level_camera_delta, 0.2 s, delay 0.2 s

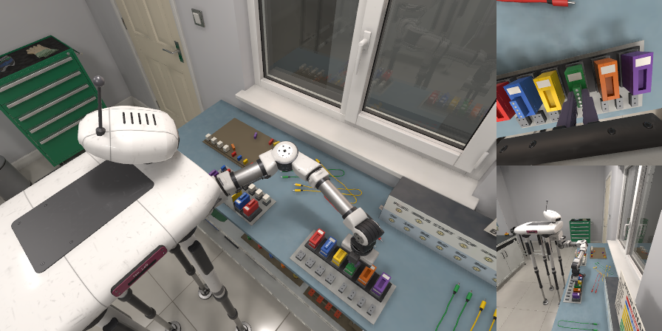R 278 1036 417, 0 100 0, 73 0 -69, 11. Base. Camera 1127, -8 75 66, 99 10 0

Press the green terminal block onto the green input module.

R500503500500500500490 B500500500
